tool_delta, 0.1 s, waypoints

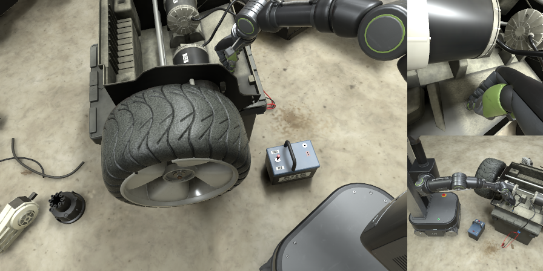R 4 736 616, 13 96 -23, -65 26 72, 0, tips 17 44 112, 20 57 111, 7 50 64, -12 46 59, -25 44 54. Camera 1119, -9 88 47, 99 10 0

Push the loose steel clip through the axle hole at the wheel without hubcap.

R497499503503486477501t500500499i499500500m500500500r500500499l500501500
